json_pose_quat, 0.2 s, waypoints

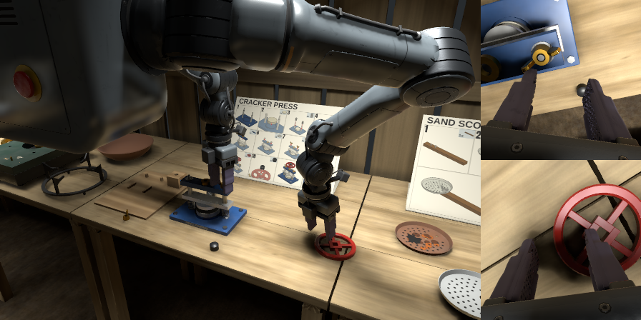R 405 -346 38, 23 -10 -97, -40 -92 0, 50. L 349 -79 144, 1 -1 -100, -44 -90 0, 50. Base. Camera -368 -486 595, 82 40 -42, 43 -90 -2
{"right": {"position": [0.405, -0.346, 0.038], "rotation": [0.025, 0.971, -0.201, 0.123], "gripper": 0.050}, "left": {"position": [0.349, -0.079, 0.144], "rotation": [0.003, 0.975, -0.224, 0.003], "gripper": 0.050}, "base": [0.000, 0.000, 0.000]}

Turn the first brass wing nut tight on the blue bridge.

{"right": {"position": [0.404, -0.345, 0.038], "rotation": [0.024, 0.973, -0.194, 0.121]}, "left": {"position": [0.376, -0.075, 0.144], "rotation": [0.003, 0.985, -0.173, 0.004], "gripper": 0.051}, "base": [0.000, 0.000, 0.001]}
